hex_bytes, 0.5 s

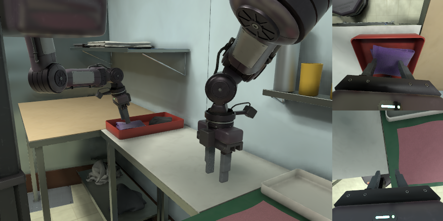R 123 295 580, -1 100 0, 48 0 -88, 42. L -188 322 1163, 19 98 11, -43 -2 90, 61. Base. Camera 388, 0 24 97, 100 0 0

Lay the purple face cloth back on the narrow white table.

8008008008008008009F481E80581E81D8FA844AD1800800800
